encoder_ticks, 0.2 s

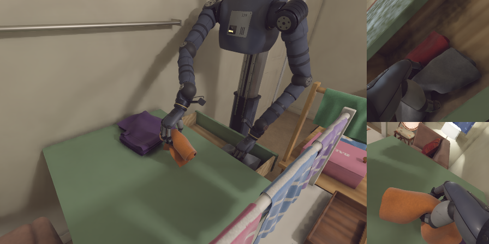R joints 56 -12 -83 39 23 -47 74, 633 133 943, 2 17 -98, 100 0 2, 23, tips 16 29 125, 21 66 126, 4 67 125, -13 62 122, -27 63 109. L joints -29 17 -15 78 5 -14 12, 219 225 691, -10 -4 -99, -99 14 9, 69, tips 15 -5 125, 21 -89 126, 4 -89 125, -13 -89 122, -27 -90 109. Torso joints 909. Base. Camera 1039 646 1441, -56 -64 -53, -76 65 3
2683,1916,1108,2487,2314,1518,2895,23,16,29,125,21,66,126,4,67,125,-13,62,122,-27,63,109,1718,2237,1875,2940,2099,1885,2187,69,15,-5,125,21,-89,126,4,-89,125,-13,-89,122,-27,-90,109,909,0,0,2048

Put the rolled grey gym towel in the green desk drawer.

2684,1917,1108,2488,2315,1517,2894,19,15,31,124,21,65,125,4,66,125,-13,61,122,-27,63,109,1717,2238,1876,2942,2100,1884,2187,75,15,-2,125,21,-92,126,4,-92,125,-13,-92,122,-28,-94,108,909,0,0,2048
